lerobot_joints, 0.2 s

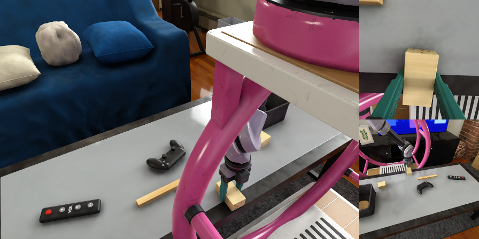R joints 138 110 10 111 27 -50 -46, 144 -265 19, 0 0 -100, -100 6 0, 46. Camera 495 37 662, -39 -68 -62, -86 51 -1
{"j1.pos": 138.0, "j2.pos": 110.2, "j3.pos": 10.4, "j4.pos": 111.4, "j5.pos": 27.4, "j6.pos": -49.8, "j7.pos": -45.8, "grip.pos": 57}

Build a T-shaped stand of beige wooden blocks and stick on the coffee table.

{"j1.pos": 138.2, "j2.pos": 107.0, "j3.pos": 11.0, "j4.pos": 116.4, "j5.pos": 28.6, "j6.pos": -52.0, "j7.pos": -45.1, "grip.pos": 45}
